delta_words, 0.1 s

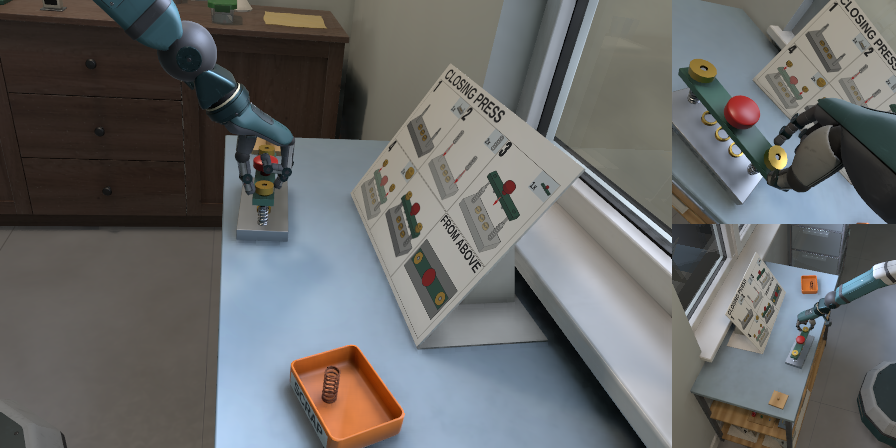R -71 405 780, 0 100 0, 96 0 28, 19, tips 8 23 125, 23 69 126, 6 44 70. Camera 502, 5 51 86, 99 -10 0

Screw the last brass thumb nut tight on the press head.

R right 0 tipaway 0 close 11t489509500i510492500m500500500
